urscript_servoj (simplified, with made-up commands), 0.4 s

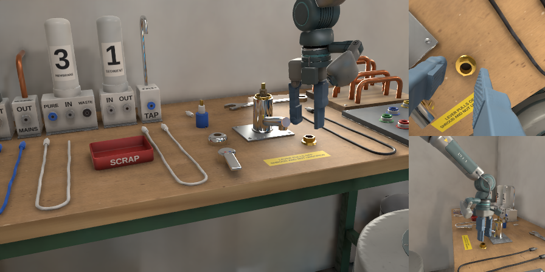R joints -11 10 123 -3 51 -118, 422 65 55, -6 -5 -100, -75 -65 8, 41. Torso joints 68. Camera -399 479 360, 92 -16 -35, -19 -98 -3
servoj([-0.1902, 0.1723, 2.1399, -0.0542, 0.8935, -2.0586])
rq_move(140)
set_torso([0.068])

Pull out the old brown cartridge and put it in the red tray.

servoj([-0.2243, 0.1403, 1.9613, -0.0446, 1.1055, -2.0381])
rq_move(168)
